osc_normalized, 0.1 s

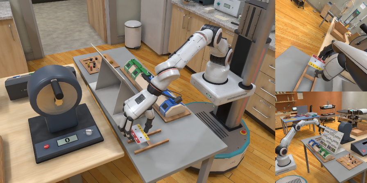R 800 363 86, 0 0 -100, 100 3 0, 53, tips 21 29 176, 34 103 178, 9 104 177, -15 61 80, -31 59 72. Base. Camera 1107 1013 825, -34 -73 -59, -91 41 2

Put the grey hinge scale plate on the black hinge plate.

[-0.088, -0.053, 0.104, 0.000, 0.000, 0.000, 0.43, 0.000, 0.000, 0.000, 0.000, 0.000, 0.000, 0.000, 0.000, 0.000, 0.000, 0.000, 0.000, 0.000, 0.000, 0.000, 0.000, 0.000, 0.000]
